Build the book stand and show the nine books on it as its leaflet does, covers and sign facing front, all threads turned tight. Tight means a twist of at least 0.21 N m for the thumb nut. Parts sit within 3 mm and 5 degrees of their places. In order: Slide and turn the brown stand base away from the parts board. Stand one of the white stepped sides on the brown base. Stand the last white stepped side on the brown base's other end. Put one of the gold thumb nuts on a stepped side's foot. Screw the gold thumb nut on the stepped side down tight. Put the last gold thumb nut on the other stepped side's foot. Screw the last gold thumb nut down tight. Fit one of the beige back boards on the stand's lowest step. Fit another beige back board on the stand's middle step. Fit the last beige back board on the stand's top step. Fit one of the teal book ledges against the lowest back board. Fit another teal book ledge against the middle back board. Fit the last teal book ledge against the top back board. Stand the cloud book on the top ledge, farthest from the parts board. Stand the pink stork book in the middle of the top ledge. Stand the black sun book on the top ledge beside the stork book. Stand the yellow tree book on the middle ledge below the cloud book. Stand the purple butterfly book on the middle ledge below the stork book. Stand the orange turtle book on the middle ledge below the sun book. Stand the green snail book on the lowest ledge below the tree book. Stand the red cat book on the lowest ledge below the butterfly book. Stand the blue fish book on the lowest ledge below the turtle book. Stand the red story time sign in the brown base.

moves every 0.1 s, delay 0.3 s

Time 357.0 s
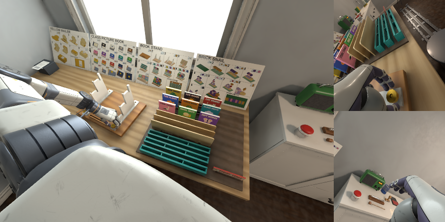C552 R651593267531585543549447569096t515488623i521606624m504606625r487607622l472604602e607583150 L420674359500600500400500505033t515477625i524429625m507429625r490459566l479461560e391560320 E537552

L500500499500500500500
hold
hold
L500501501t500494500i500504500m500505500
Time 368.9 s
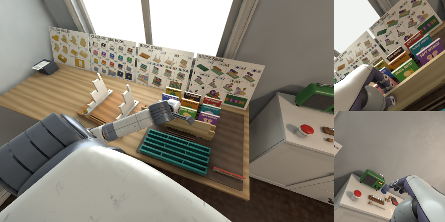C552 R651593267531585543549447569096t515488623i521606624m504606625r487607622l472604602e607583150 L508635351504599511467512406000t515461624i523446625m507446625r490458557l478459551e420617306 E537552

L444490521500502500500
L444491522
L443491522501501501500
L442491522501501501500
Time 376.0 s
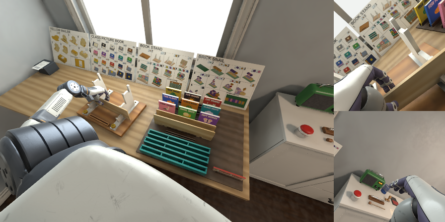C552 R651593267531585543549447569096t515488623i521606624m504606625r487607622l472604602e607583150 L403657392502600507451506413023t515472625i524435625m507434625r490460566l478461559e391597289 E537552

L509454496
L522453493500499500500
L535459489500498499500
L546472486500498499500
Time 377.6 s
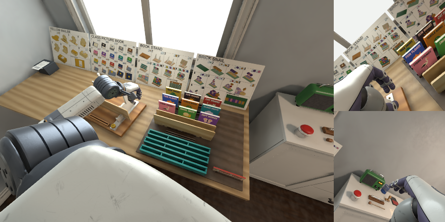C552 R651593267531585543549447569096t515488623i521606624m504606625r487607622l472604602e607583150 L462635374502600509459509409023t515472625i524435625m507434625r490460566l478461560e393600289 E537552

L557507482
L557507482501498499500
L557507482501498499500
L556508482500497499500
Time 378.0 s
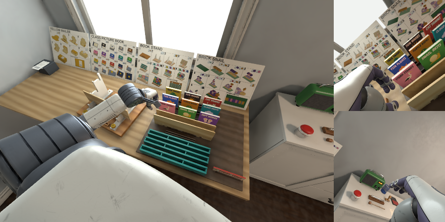C552 R651593267531585543549447569096t515488623i521606624m504606625r487607622l472604602e607583150 L485637367503599510462510408023t515472625i524435625m507434625r490460566l478461560e406611296 E537552

L555512482
L547522485501498500500
L537531488
L521532493
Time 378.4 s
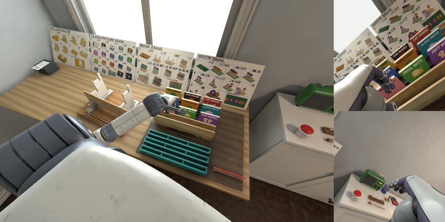C552 R651593267531585543549447569096t515488623i521606624m504606625r487607622l472604602e607583150 L508640361504599511466511407023t515472625i524435625m507434625r490460566l478461560e426623300 E537552

L508526497
L500514500
L499506500
hold
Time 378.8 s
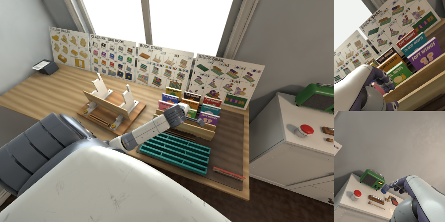C552 R651593267531585543549447569096t515488623i521606624m504606625r487607622l472604602e607583150 L523651356503599512467512406023t515472625i524435625m507434625r490460566l478461560e439629296 E537552

hold
hold
L500506500499499499500e498499501
L500513500
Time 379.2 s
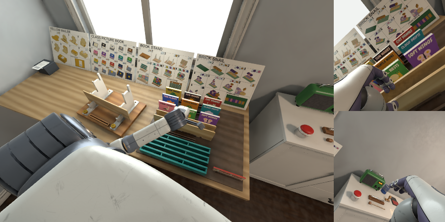C552 R651593267531585543549447569096t515488623i521606624m504606625r487607622l472604602e607583150 L523654356504599512467512406023t515472625i524435625m507434625r490460566l478461560e439629295 E537552

L500517500
L500516500t500494500i500504500m500505500
L500514500
L500512500t500494500i500504500m500505500
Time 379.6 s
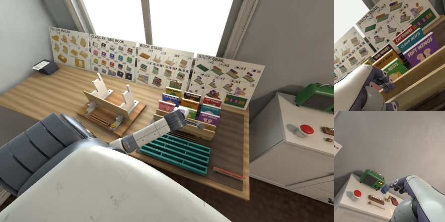C552 R651593267531585543549447569096t515488623i521606624m504606625r487607622l472604602e607583150 L523657356504599511468512406023t515472625i524435625m507434625r490460566l478461560e438629295 E537552

Lt500495500i500504500m500505500
Lt500495500i500504500m500505500
L500500500t500495500i500504500m500505500
Lt500494500i500504500m500505500
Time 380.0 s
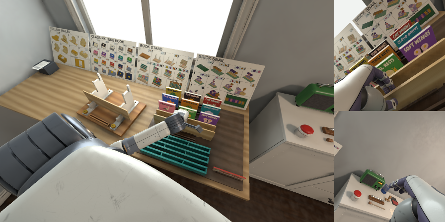C552 R651593267531585543549447569096t515488623i521606624m504606625r487607622l472604602e607583150 L523663356504599511468512406013t515466625i524439625m507439625r490460566l478461560e438630293 E537552

Lt500499499i500505500m500500499
Lt500496499i500501500m499502499
Lt501487495i499503498m499506497r500500499l501500499
Lt502479492i498507496m499510496r500500497l501500497
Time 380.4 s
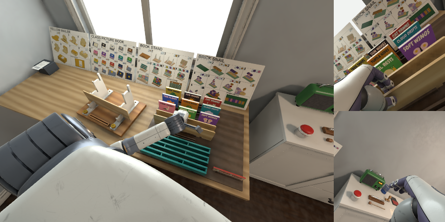C552 R651593267531585543549447569096t515488623i521606624m504606625r487607622l472604602e607583150 L523663356504599511468512406004t515462625i524443625m507444626r490460566l478461560e438630293 E537552

Lt503474489i497511495m499512494
Lt503476490r500500497l501500497
Lr500500497
Ll500500498
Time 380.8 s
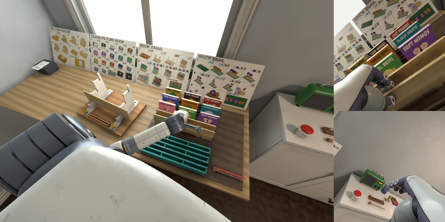C552 R651593267531585543549447569096t515488623i521606624m504606625r487607622l472604602e607583150 L523663356504599511468512406001t515460624i524444625m506444625r490460565l479461558e438630293 E537552

Lr500500497l500500498
L500494500
L500485500r500499497l500499498
L500471500
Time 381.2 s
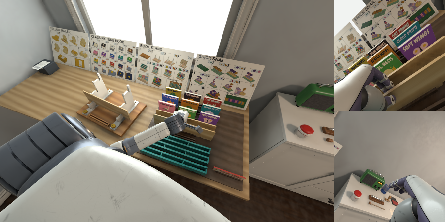C552 R651593267531585543549447569096t515488623i521606624m504606625r487607622l472604602e607583150 L523663356504599511468512406001t515460624i523444625m506444625r490460561l479461555e438630293 E537552

L500459500
L498449501t503477490r500499499l500499498
L495444503e507494523
L487443506500501501500
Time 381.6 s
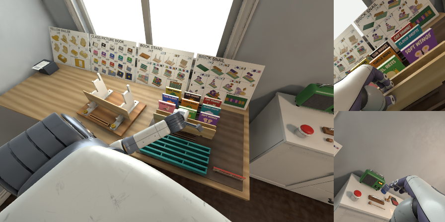C552 R651593267531585543549447569096t515488623i521606624m504606625r487607622l472604602e607583150 L523658356504599511468512406001t515460624i523444625m506444625r490460558l479460553e438629294 E537552

L478446509499502501500r499499499l500499500
L468452512499503501500
L460458516499503500500
L454466519500503500500
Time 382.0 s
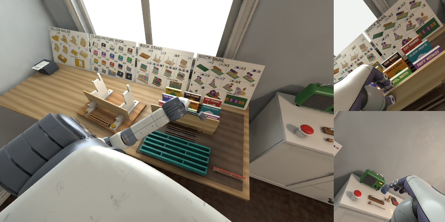C552 R651593267531585543549447569096t515488623i521606624m504606625r487607622l472604602e607583150 L521637357504599511468512406001t515460624i523444625m506444625r490459557l478459551e440627302 E537552

L450473520500503501500
L447479521500503501500
L446484522499502501500
L446489522499502501500
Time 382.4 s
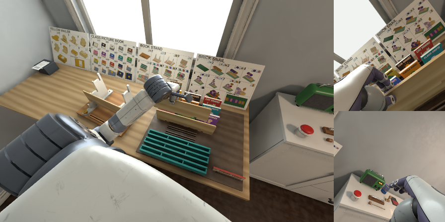C552 R651593267531585543549447569096t515488623i521606624m504606625r487607622l472604602e607583150 L506620363505599510464511407001t515460624i523444625m506444625r490458556l478458551e432621309 E537552

L445490522500502501500
L445491522500502500500t502477491r500499499
L445491522500502500500
L444491523500502501500
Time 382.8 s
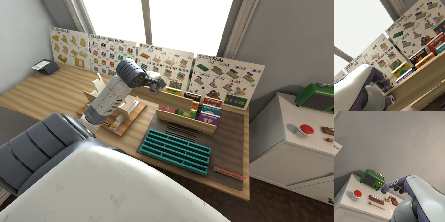C552 R651593267531585543549447569096t515488623i521606624m504606625r487607622l472604602e607583150 L485613371504600509461510409001t515460624i523444625m506444625r490458556l478458551e416614307 E537552

L445491522500502501500
L445491522
L445491522500501501500
L444493523500502501500
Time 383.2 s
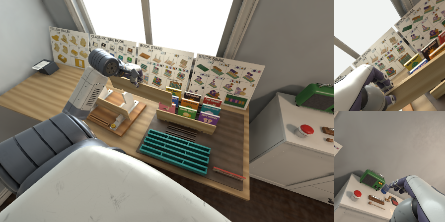C552 R651593267531585543549447569096t515488623i521606624m504606625r487607622l472604602e607583150 L462609379504600509458510410000t514460625i523444625m506444625r490457556l478458551e407610301 E537552

L444496523
L445502522500502501500
L446508521
L450518520500501501500
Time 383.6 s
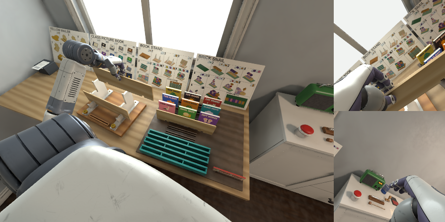C552 R651593267531585543549447569096t515488623i521606624m504606625r487607622l472604602e607583150 L440606388503600508455509411000t514460625i523444625m506444625r490457556l478458551e402606300 E537552

L456528518500501500500
L466539514
L478546509
L488545504500500501500
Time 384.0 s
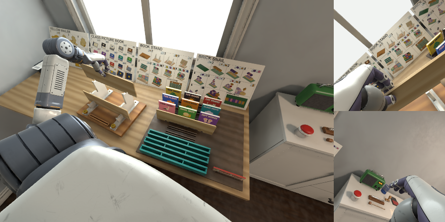C552 R651593267531585543549447569096t515488623i521606624m504606625r487607622l472604602e607583150 L419609396503600508453509412000t514460625i523444625m506444625r490457556l478458551e400602301 E537552

L495535502
L499521500
hold
Lt501477490
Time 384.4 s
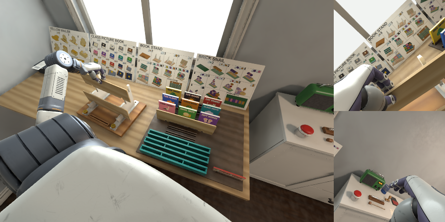C552 R651593267531585543549447569096t515488623i521606624m504606625r487607622l472604602e607583150 L408626400503600508453508412000t514460625i523444625m506444625r490457556l478458551e401605300 E537552

hold
L500500500
hold
L501502501
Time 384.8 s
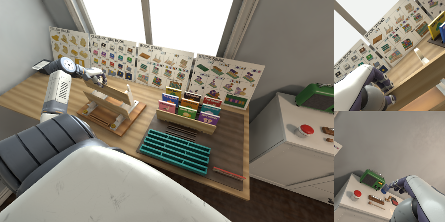C552 R651593267531585543549447569096t515488623i521606624m504606625r487607622l472604602e607583150 L407631400503600508452508412000t514460625i523444625m506444625r490457556l478458551e402606299 E537552

L503503503
L503504504
L502503504499500500500
L502503504
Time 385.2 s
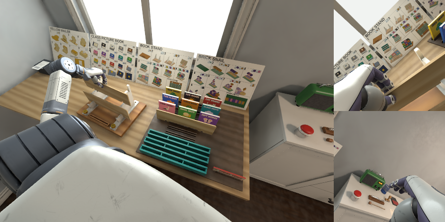C552 R651593267531585543549447569096t515488623i521606624m504606625r487607622l472604602e607583150 L408632400503600508453508412000t514460625i523444625m506444625r490457556l478458551e403606299 E537552

L502504503
L502505502
L501505501
L500506500
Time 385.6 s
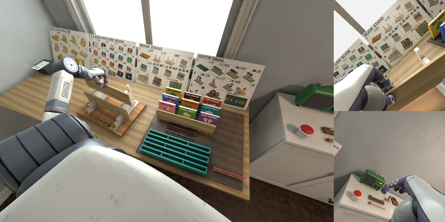C552 R651593267531585543549447569096t515488623i521606624m504606625r487607622l472604602e607583150 L409633402503600507452507412000t514460625i523444625m506444625r490457556l478458551e403606301 E537552

L500506500
L500506500
L500505500
L500506499
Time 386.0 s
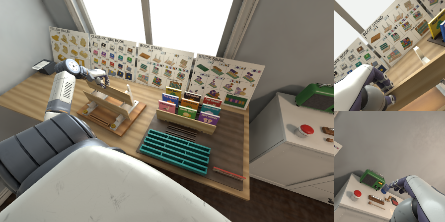C552 R651593267531585543549447569096t515488623i521606624m504606625r487607622l472604602e607583150 L409636403503600507453507412000t514460625i523444625m506444625r490457556l478458551e404607301 E537552

L500506500
L500506500
L500505500
L500505500
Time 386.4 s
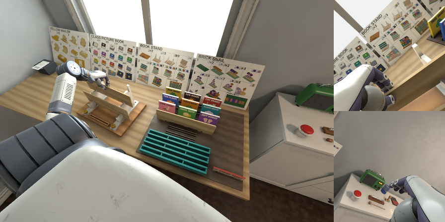C552 R651593267531585543549447569096t515488623i521606624m504606625r487607622l472604602e607583150 L409638403503600507452507412000t514460625i523444625m506444625r490457556l478458551e404607300 E537552

L500505500
L500505500
hold
hold
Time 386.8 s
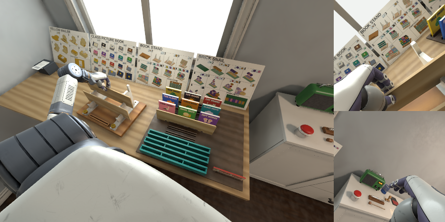C552 R651593267531585543549447569096t515488623i521606624m504606625r487607622l472604602e607583150 L409641403503600507453507412000t514460625i523444625m506444625r490457556l478458551e405608300 E537552

hold
Lt501482493i499509497m500510496
Lt500493498i500503499m500504499
Lt500501500i500499500m500499500
Lt500503500i500497500m499497500
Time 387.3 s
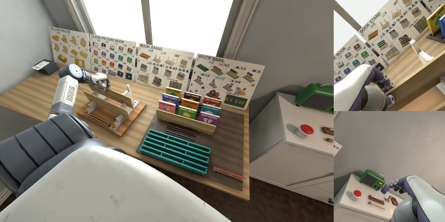C552 R651593267531585543549447569096t515488623i521606624m504606625r487607622l472604602e607583150 L409642403503600507453508412001t514460625i523444625m506444626r490457556l478458551e405608300 E537552

Lt500504500i500495500m499495500
Lt501512499i500489500m500489499r500501502l500500502
L500500500t501510499i500493500m501493499r500502506l501502505
Lt501506500i500498500m501497500r500501505l501503505
Li500501500l501502504
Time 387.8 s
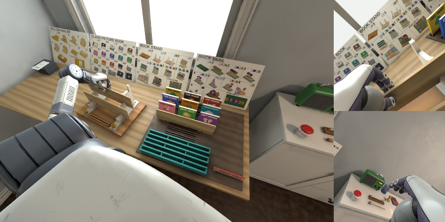C552 R651593267531585543549447569096t515488623i521606624m504606625r487607622l472604602e607583150 L409642403503600507452507412010t514464625i523439625m505440626r490457556l478458551e405609300 E537552

Lr500502503l500500503
Lr500502503l500500502
Lr500501503l500500502
hold
